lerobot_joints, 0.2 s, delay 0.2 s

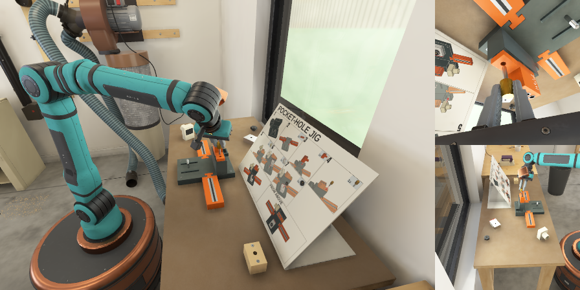R joints 19 1 97 32 83 -93, 678 -85 151, 18 49 -85, -94 34 0, 18. Camera 684 -712 512, -2 86 -50, 100 0 -4
{"j1.pos": 18.7, "j2.pos": 1.1, "j3.pos": 96.7, "j4.pos": 32.0, "j5.pos": 82.5, "j6.pos": -93.1, "grip.pos": 16}

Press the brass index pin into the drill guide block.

{"j1.pos": 18.7, "j2.pos": 1.4, "j3.pos": 97.6, "j4.pos": 32.1, "j5.pos": 81.8, "j6.pos": -94.1, "grip.pos": 0}
